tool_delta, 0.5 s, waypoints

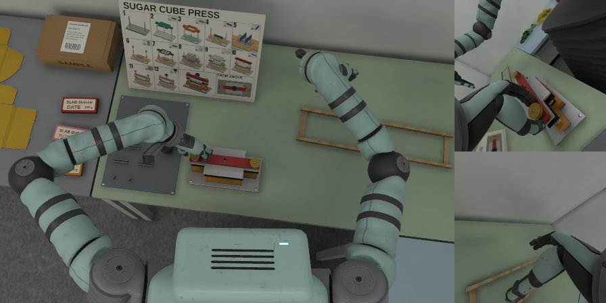R 299 1036 520, 0 100 0, 92 0 40, 81, tips 12 -11 103, 20 89 104, 6 90 105. L -92 1097 327, 0 100 1, -99 0 15, 37, tips 12 -14 104, 20 -64 106, 5 -64 105. Base. Camera 1234, 0 96 29, 100 0 0

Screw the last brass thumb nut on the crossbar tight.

R500500500t500501500i500500500m500500500 L501502500500500431501t500500500i500500500m500500500 B500500500
